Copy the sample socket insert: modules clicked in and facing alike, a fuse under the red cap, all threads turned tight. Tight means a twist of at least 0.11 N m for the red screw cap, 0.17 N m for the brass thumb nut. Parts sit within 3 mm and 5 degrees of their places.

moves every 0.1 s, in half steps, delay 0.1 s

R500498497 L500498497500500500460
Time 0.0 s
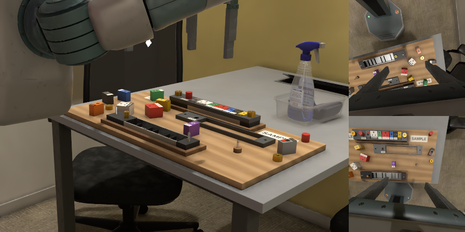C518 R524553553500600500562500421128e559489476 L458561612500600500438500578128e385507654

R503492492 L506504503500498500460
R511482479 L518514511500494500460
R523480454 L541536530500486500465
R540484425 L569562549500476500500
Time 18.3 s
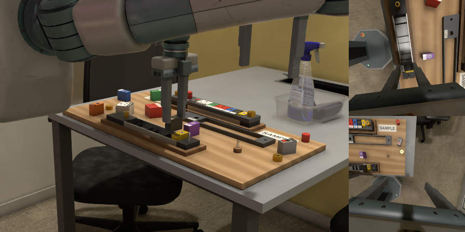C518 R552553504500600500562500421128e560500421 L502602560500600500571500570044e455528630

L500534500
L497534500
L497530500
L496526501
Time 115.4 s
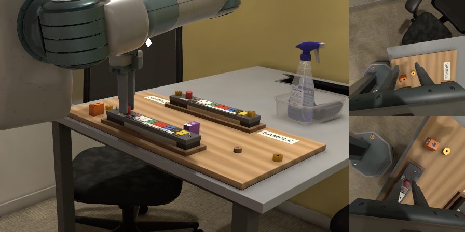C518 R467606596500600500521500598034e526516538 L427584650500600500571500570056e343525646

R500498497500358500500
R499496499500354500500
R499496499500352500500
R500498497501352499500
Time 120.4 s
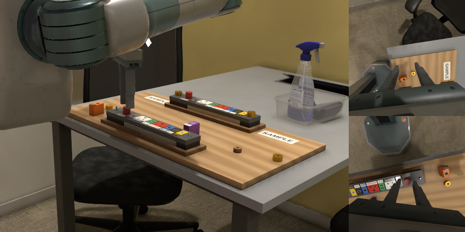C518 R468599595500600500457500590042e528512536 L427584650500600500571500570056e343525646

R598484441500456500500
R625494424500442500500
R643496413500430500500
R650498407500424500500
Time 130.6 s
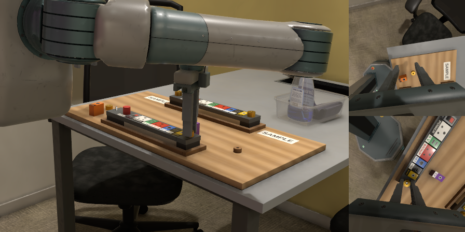C518 R513606549500600500548500588026e564537481 L427584650500600500571500570056e342524646

R499500499500432500500
R499498496500390500500
R499498496500368500500
R500498497500358500500e503482500
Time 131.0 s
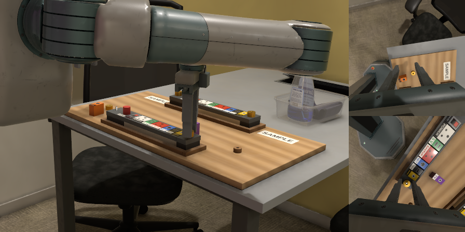C518 R513607549500600500513500599035e564536481 L427584650500600500571500570056e342523646

R500498497500354500500
R499498499500352500500
R499498499500352500500
R499498499501352501500e500484503
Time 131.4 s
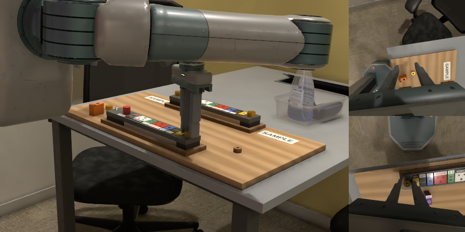C518 R513607549500600500435500576035e564533482 L427584650500600500571500570056e342524646

R500498497501352501500
R500498497501352501500
R500498497500352500500
R499498499500352500500
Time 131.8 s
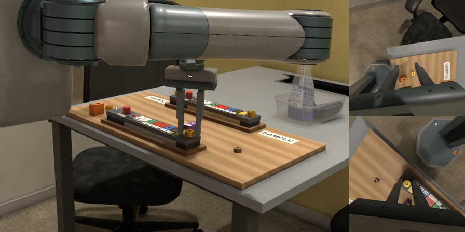C518 R513606549500600500400500501035e564531482 L427584650500600500571500570056e342524646

R499498499500352500500e498486507
R499500499500352500500
R500500497500352500500
R500498497500352500500e498488504
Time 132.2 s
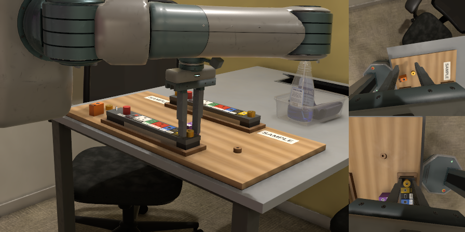C518 R513607549500600500434500425035e564529482 L427584650500600500571500570056e342524646

R500498497501352501500
R499498499501352501500
R499500499500352500500
R499498499500354500500e500488506
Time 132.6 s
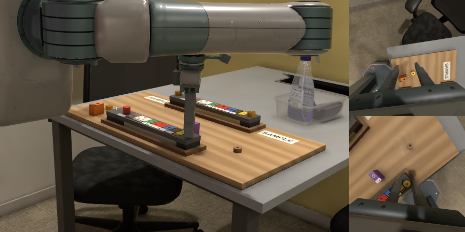C518 R513607549500600500513500401035e564527482 L427584650500600500571500570056e342523646

R499498499500362500500
R500498497500376500500
R500498497500416500500
R500498497500460500483
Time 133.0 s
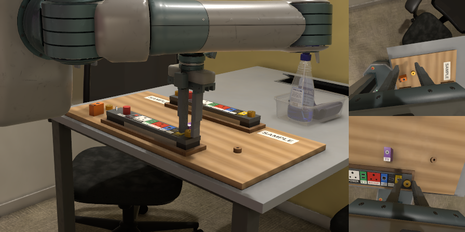C518 R513607549500600500579500438035e564525483 L427584650500600500571500570056e342524646

R500498497500522500500
R499500499500572500500e500504503
R499500499500614500500
R499500499500634500500
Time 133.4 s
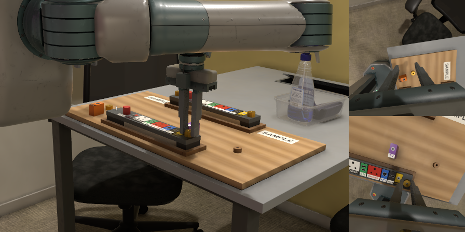C518 R513607549500600500570500429024e564526483 L427584650500600500571500570056e342524646

R499500499500644500493
R499500499500646500504e500510500
R499500499500648500500
R499500499500648500500
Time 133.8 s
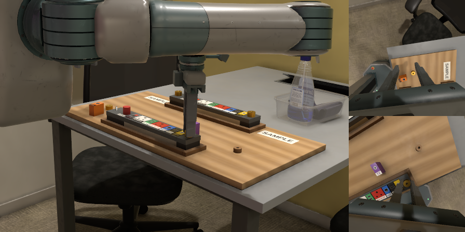C518 R513607549500600500496500400024e564527482 L427584650500600500571500570056e342524646

R499500499500648500500
R499500499500648500500e500510500
R499500499500648500500
R499500499500648500500
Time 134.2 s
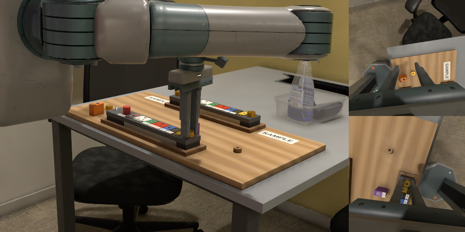C518 R513607549500600500422500437024e564529482 L427584650500600500571500570056e342523646

R499500499500648500500
R499500499500650500500e500512500
R499500499500650500500
R499500499500648500500
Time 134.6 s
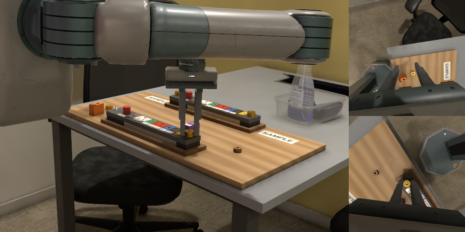C518 R513607549500600500402500518024e564531482 L427584650500600500571500570056e342524646

R499500499500648500500
R499500499500648500500
R499500499500648500500e500518497
R499500499500648500500
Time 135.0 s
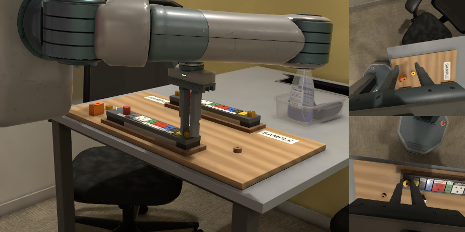C518 R513607549500600500449500586024e564534482 L427584650500600500571500570056e342524646

R499500499500646500500
R499500499500638500500e497516503
R499500499500620500500
R499500499500580500500
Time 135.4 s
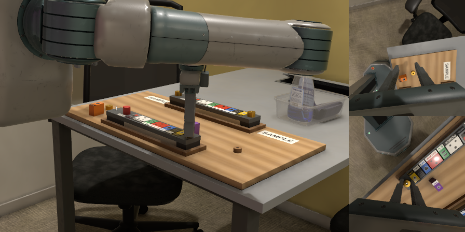C518 R513607549500600500528500596024e564537481 L427584650500600500571500570056e342524646

R499500499500542500500
hold
hold
hold
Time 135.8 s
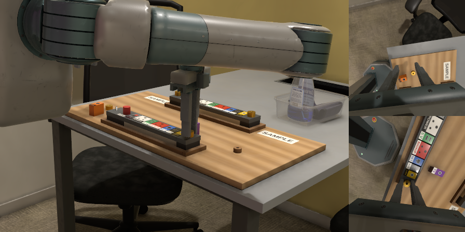C518 R513607549500600500552500585024e563537481 L427584650500600500571500570056e342524646

R499500499500494500511
R499500499500466500500
R499500499500434500500
R499500499500396500500e501486501
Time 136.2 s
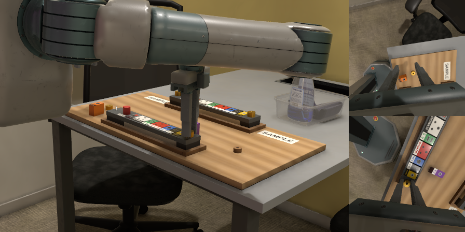C518 R513607549500600500540500592024e563537481 L427584650500600500571500570056e342524646

R499500499500372500500
R499500499500356500500
R500498497500352500500
R500498497500352500500e501484501
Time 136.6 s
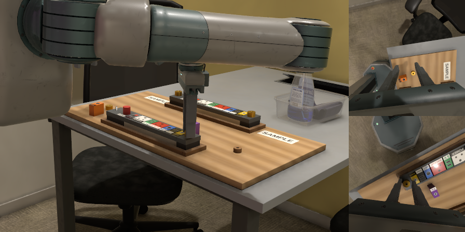C518 R513607550500600500465500594035e564535482 L427584650500600500571500570056e342523646

R500498497500352500500
R500498497500352500500
R500498497500352500500
R500498497500352500500e500486503
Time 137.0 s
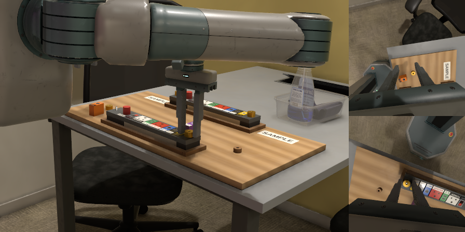C518 R513607550500600500406500535035e564532482 L427584650500600500571500570056e342524646

R500498497500352500500
R500498497501352501500
R499498499501352501500
R500498497500352500500e498488504
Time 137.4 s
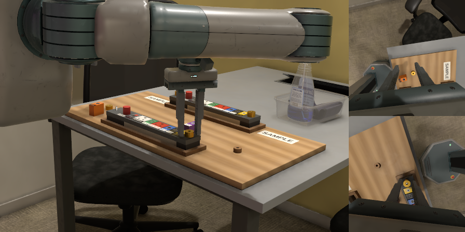C518 R513607550500600500412500453035e564530482 L427584650500600500571500570056e342524646

R500498497500352500500
R500498497500352500500
R499500499500352500500e500488503
R499500499500352500500
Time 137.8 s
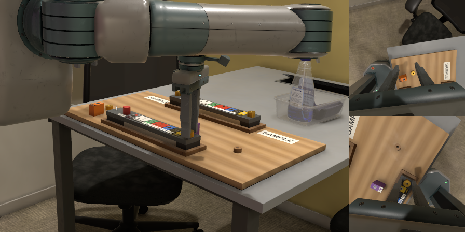C518 R513607549500600500478500402035e564528482 L427584650500600500571500570056e342523646

R499498499500352500500
R500498497500352500500
R500498497500352500500e501490501
R500500497500352500500
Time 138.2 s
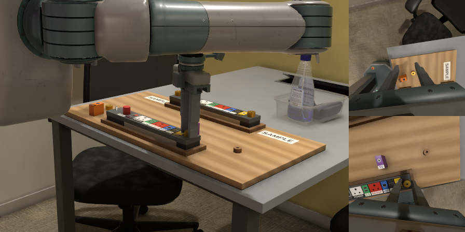C518 R513607550500600500559500419035e564526482 L427584650500600500571500570056e342523646

R500498497500352500500
R499498499500354500500e500488503
R500498497500366500500
R500498497500384500500
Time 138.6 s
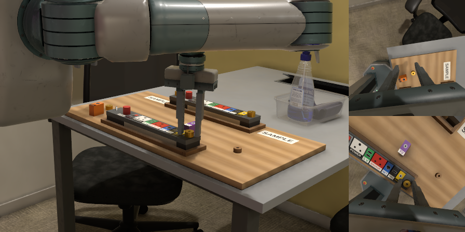C518 R513607550500600500599500489035e564524483 L427584650500600500571500570056e342524646

R500498497500422500500
R499498499500462500483
R499500499500516500500
R499500499501560499500e498500504
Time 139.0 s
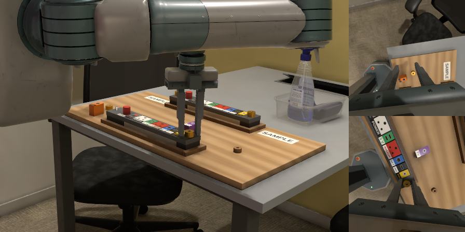C518 R513607550500600500598500520023e564524483 L427584650500600500571500570056e342524646

R500500497501600499500
R499500496500626500500
R499500496500640500495
R499500496500646500500e500512500
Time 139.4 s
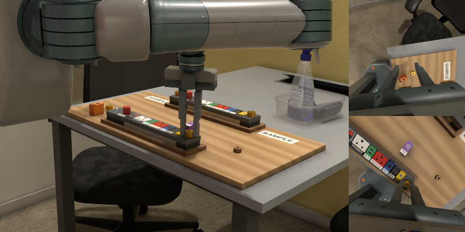C518 R513607550500600500591500458022e564525483 L427584650500600500571500570056e342524646

R499500496500648500500
R497500497500648500500
R497500497500648500500e501510499
R497500497500648500500
